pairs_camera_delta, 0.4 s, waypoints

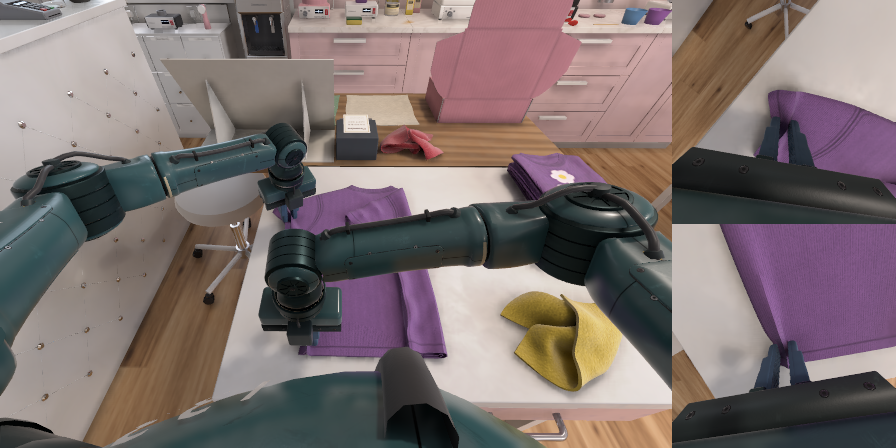R -48 188 487, 0 69 72, 100 1 0, 13. L -110 -22 689, -10 55 83, 87 -35 34, 13. Base. Head 11 46. Camera 1293, 0 -70 -72

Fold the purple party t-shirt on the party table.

R: position x=+7 y=+3 z=+3 rotation rx=-0.5 ry=+0.0 rz=+0.0 grip=-7 | L: position x=+5 y=+0 z=+5 rotation rx=+0.0 ry=+0.4 rz=-0.3 grip=-8 | base forward=+0 left=+0 turn_left=+0.0
